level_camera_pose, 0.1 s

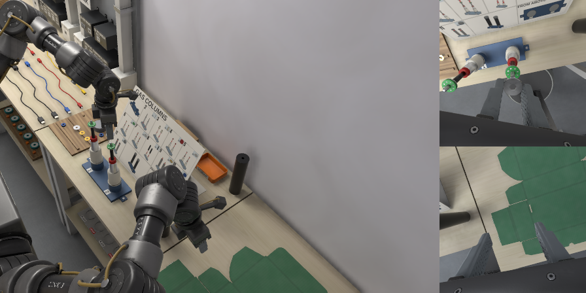R 53 923 553, 21 97 15, 59 0 -81, 64. L -243 946 937, 0 100 0, 27 0 -96, 27. Camera 1255, 9 72 69, 99 -13 0
R513731388521597515559500419064 L439737484500600500527500404027

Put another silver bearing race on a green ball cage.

L439739484500600500527500404000
